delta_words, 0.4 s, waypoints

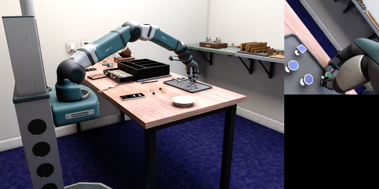R 298 392 1464, 7 100 0, 75 -5 66, 11, tips 15 34 125, 21 61 126, 4 59 125. Base. Camera 419, -1 31 95, 100 3 0

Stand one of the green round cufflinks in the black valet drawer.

R left 8 up 35 tipaway 0 close 11t500507498i500497499m500498499 B500500500
